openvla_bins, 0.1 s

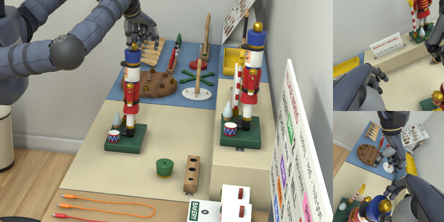R -108 -220 1843, -5 90 42, 39 -37 84, 36, tips 15 21 124, 24 72 126, 6 73 125, -10 40 66, -22 40 58. L -81 -234 1997, -6 98 19, -100 -6 -1, 47, tips 15 -4 124, 15 -89 125, 6 -43 74, -10 -40 66, -22 -39 60. Base. Camera 953, 5 -90 -42

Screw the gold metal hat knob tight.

127 128 128 131 93 112 97 128 128 128 128 128 128 128 128 128 128 128 128 128 128 128 128 128 128 128 128 128 125 128 128 128 128 128 128 128 128 128 128 128 128 128 128 128 128 128 128
